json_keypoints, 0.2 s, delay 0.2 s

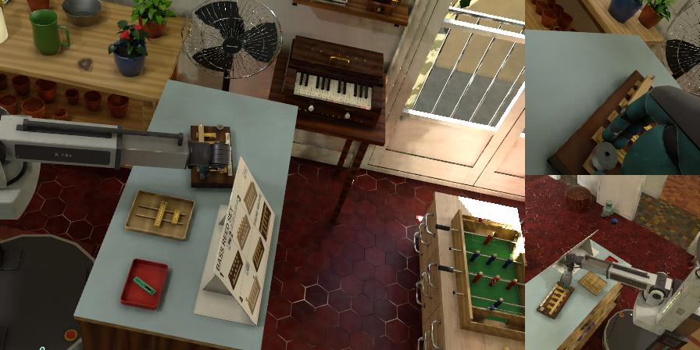R 674 107 70, 0 0 -100, -17 99 0, 33, tips 15 24 122, 23 72 123, 6 72 123, -9 31 78, -18 32 70. Base. Camera 529 -1177 1584, 17 63 -75, 98 -10 14
{"arm": {"points": [674.2, 107.3, 189.8, 678.6, 81.0, 69.8, 669.8, 133.4, 69.8], "thumb": [14.9, 23.7, 121.8], "index": [23.4, 71.6, 122.8], "middle": [6.2, 72.0, 123.1], "ring": [-8.8, 31.4, 78.2], "little": [-18.5, 32.3, 70.3]}, "base": [0.0, 0.0, 0.000]}

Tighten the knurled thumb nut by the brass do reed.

{"arm": {"points": [674.3, 107.8, 190.1, 677.1, 89.0, 70.1, 671.1, 126.7, 70.2], "thumb": [15.0, 29.6, 121.8], "index": [23.4, 61.7, 122.8], "middle": [6.2, 63.6, 123.1], "ring": [-8.3, 31.6, 77.8], "little": [-18.3, 32.5, 70.8]}, "base": [0.1, 0.1, 0.000]}
